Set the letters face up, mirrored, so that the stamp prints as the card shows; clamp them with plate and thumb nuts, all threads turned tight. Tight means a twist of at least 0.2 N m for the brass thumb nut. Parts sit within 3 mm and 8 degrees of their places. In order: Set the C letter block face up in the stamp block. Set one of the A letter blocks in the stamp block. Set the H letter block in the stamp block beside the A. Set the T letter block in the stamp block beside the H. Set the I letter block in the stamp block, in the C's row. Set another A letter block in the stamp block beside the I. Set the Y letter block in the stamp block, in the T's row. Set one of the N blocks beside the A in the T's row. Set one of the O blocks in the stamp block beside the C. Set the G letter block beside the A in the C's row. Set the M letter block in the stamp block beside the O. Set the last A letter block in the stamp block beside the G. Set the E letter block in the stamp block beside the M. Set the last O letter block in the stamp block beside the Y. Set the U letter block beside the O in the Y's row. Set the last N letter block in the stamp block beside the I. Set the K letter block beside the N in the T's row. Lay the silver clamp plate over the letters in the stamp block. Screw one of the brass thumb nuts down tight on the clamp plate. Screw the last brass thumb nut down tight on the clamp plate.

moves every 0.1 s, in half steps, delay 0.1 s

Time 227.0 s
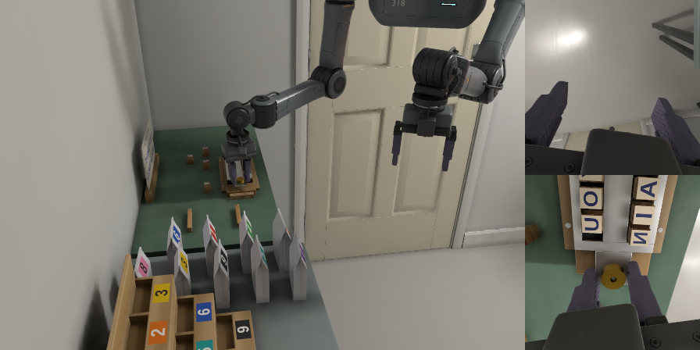C529 R479681566500600500589500546034e551619618 L585623477500600500405500530094e639598543

R500500500498384499500
R500500500500384500500
R500500497500384500500
R500500500500384500500
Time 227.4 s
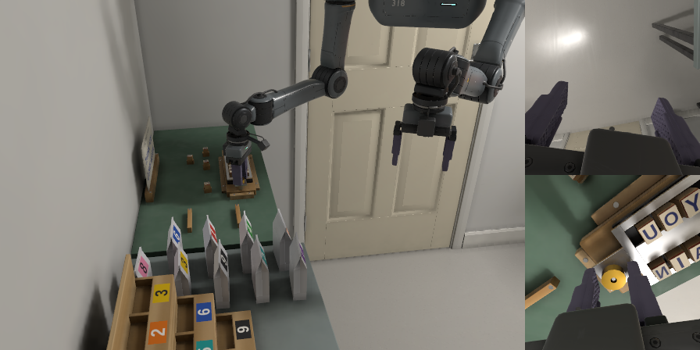C529 R479681566500600500520500598034e552620619 L585623477500600500405500530094e639598543

R500500500498384499500
R500500500500382500500
R501500498500382500500
R500500500500384500500e481498489
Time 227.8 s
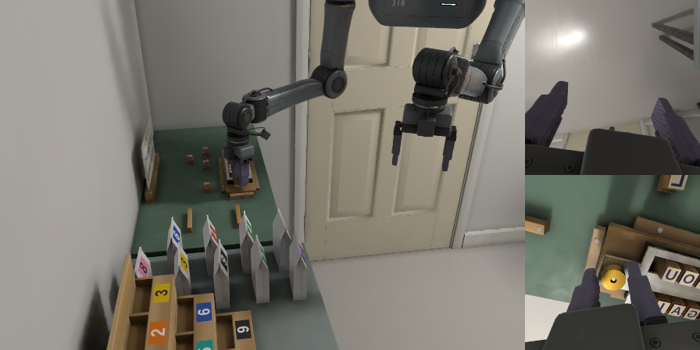C529 R479681566499600500435500576034e552620619 L585623477500600500405500530094e639598543

R500500500500384500500
R499498502500384500500
R500500500501384498500
R501500498501384498500
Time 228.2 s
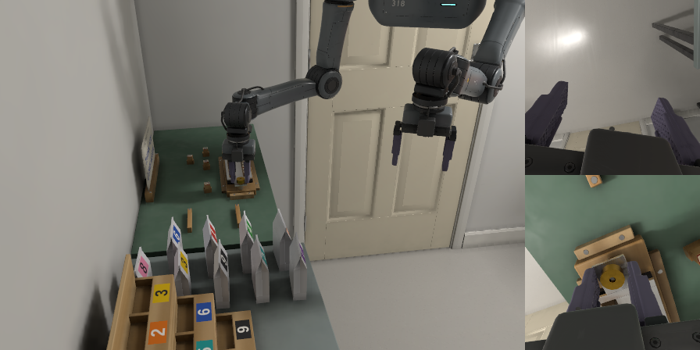C529 R480681566500600500400500498034e547619617 L585623477500600500405500530094e639598543

R498500499500382500500
R500500500500382500500e480496498
R500500503500384500500e497498498
R503500500501384498500e501500496
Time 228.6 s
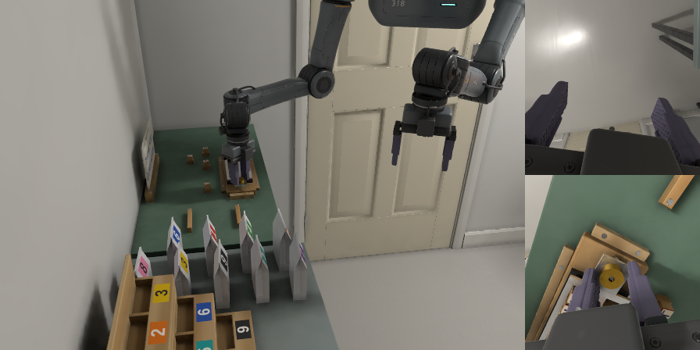C529 R479681566499600500431500428034e541618616 L585623477500600500405500530094e639598543

R501500498500384500500e501500498
R498500499500384500500e500500500
R500500500500382500500e500500500
R500500500500384500500e500500500
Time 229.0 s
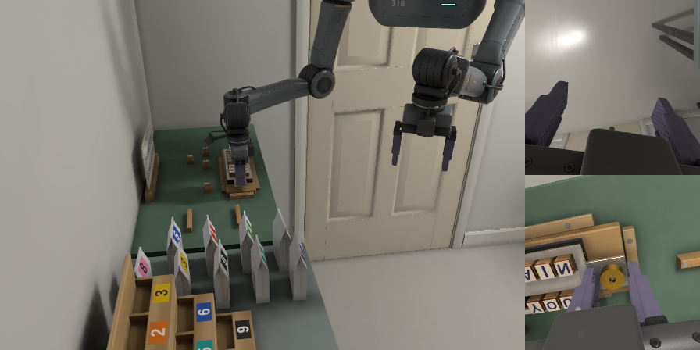C529 R479681566500600500523500403034e542618616 L585623477500600500405500530094e639598543

R500500500500394500500e499500502
R500500500500412500482e500500500
R500500500500448500500
hold
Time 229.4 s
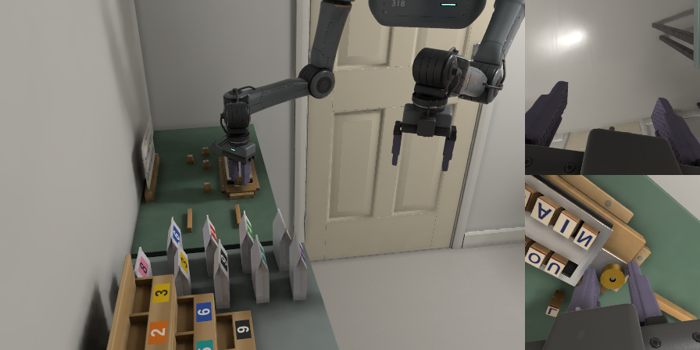C529 R480681566500600500582500442034e541618616 L585623477500600500405500530094e639598543

hold
hold
hold
hold
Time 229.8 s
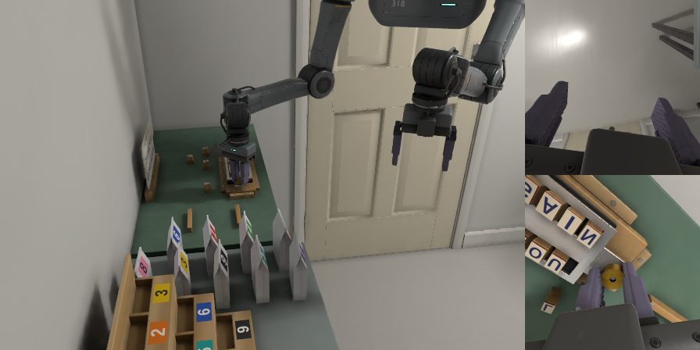C529 R479681566500600500583500445024e541618616 L585623477500600500405500530094e639598543

hold
R500500500500544500500
R500500500500590500500
R500500500500610500500
R500500500500616500500
